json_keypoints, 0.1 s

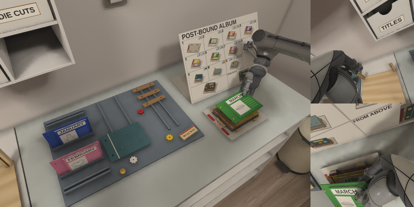R 350 -596 850, -14 98 -12, 8 -11 -99, 0, tips 17 43 133, 25 59 135, 7 58 135, -12 57 130. L 673 249 1166, 0 0 -100, -100 0 0, 104, tips 9 10 133, 25 -112 135, 7 -113 135, -11 -113 131. Base. Camera 280 118 1473, 40 -54 -74, -81 -59 0
{"right": {"points": [366.8, -713.5, 865.2, 349.1, -594.5, 860.3, 350.8, -596.8, 840.5], "thumb": [17.3, 42.6, 133.5], "index": [24.8, 59.3, 135.5], "middle": [7.3, 58.1, 134.9], "ring": [-11.6, 56.9, 130.3]}, "left": {"points": [673.4, 249.2, 1286.4, 611.3, 249.4, 1166.5, 735.0, 249.4, 1166.3], "thumb": [8.8, 9.9, 133.1], "index": [24.9, -112.5, 134.8], "middle": [6.5, -112.5, 135.3], "ring": [-11.3, -113.2, 131.3]}, "base": [0.0, 0.0, 0.000]}

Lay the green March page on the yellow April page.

{"right": {"points": [367.4, -713.5, 865.3, 349.6, -594.6, 858.7, 351.1, -597.2, 838.9], "thumb": [17.3, 79.6, 113.4], "index": [20.2, 35.8, 123.3], "middle": [6.0, 47.2, 129.0], "ring": [-11.5, 52.8, 128.0]}, "left": {"points": [673.2, 249.4, 1286.5, 611.2, 249.4, 1166.6, 734.9, 249.4, 1166.4]}, "base": [0.1, -0.1, 0.000]}
